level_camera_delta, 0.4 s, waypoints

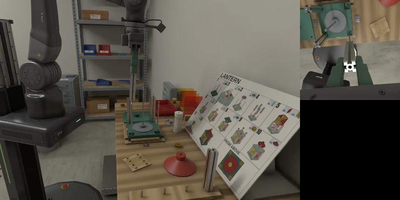R -55 116 676, -5 100 -2, 17 -1 -98, 20. Base. Camera 406, 1 32 95, 100 -3 0

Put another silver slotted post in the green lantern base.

R493598498501499494491 B500500500
